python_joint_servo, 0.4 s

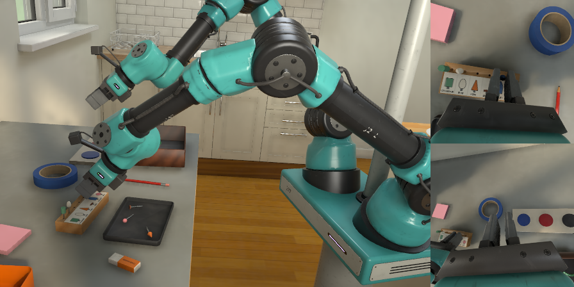R joints 0 30 110 -125 22 -65, 744 -251 207, 76 -10 -64, -13 -99 0, 13. L joints -14 55 80 129 -13 32, 764 -37 51, 61 -24 -75, -38 -93 -1, 13. Camera 714 824 509, -27 -89 -37, -96 26 7
right.servo_j([0.005, 0.518, 1.924, -2.175, 0.390, -1.127])
right.gripper.move(0.013)
left.servo_j([-0.240, 0.960, 1.397, 2.246, -0.223, 0.556])
left.gripper.move(0.013)

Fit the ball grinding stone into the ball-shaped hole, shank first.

left.servo_j([-0.240, 0.962, 1.396, 2.247, -0.223, 0.556])
left.gripper.move(0.024)
